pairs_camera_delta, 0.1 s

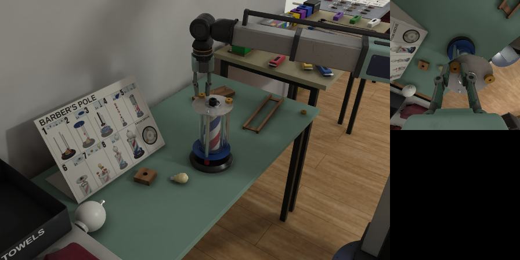R 24 -135 1309, 0 83 56, 100 -5 8, 25. Base. Camera 893, 0 -83 -56

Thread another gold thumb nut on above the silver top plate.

position x=+0 y=+0 z=+0 rotation rx=-0.1 ry=+31.0 rz=+21.1 grip=-13 | base forward=+0 left=+0 turn_left=+0.0
